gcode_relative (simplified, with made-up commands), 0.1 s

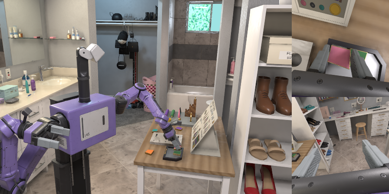R 350 -352 391, 82 55 -18, 55 -83 -2, 94. L 395 468 47, 47 27 -84, 48 -87 -1, 48. Base. Camera 1124 -834 809, -59 76 -28, 79 61 1

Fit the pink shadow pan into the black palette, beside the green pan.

T2 G91 G1 X0.0 Y-0.3 Z-0.7 A0.0 B0.0 C0.0 S40.2
